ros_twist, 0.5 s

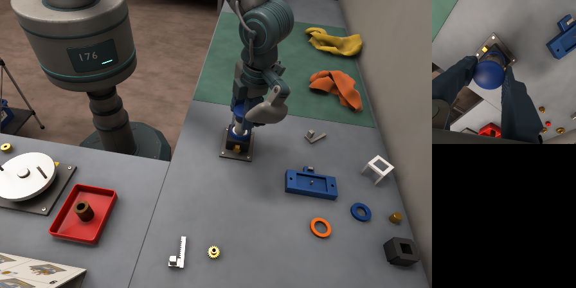R 678 250 913, 0 1 -100, 99 -16 0, 50. Camera 1029 -79 1390, -53 36 -77, 50 86 6

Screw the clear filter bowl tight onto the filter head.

twist: {linear: {x: -0.005, y: -0.012, z: 0.000}, angular: {x: 0.00, y: 0.00, z: -0.53}}
gripper: {position: 0.042}
